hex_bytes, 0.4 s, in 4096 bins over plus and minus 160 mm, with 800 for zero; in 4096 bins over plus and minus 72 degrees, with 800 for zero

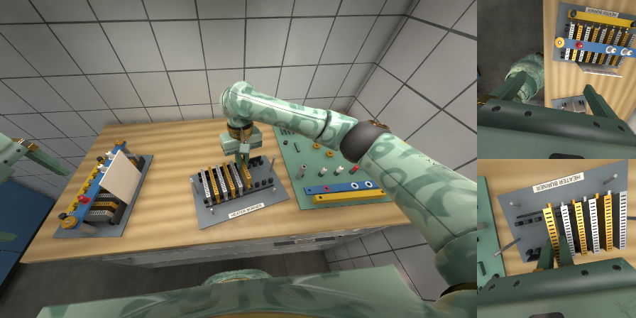R 13 419 299, 6 99 -16, -94 0 -33, 11. L -363 268 115, 0 100 1, 8 -1 100, 110. Base. Camera 516, 0 79 61, 100 0 0

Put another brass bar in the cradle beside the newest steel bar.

7D680390B807802802FFA800800800800800800000800800800
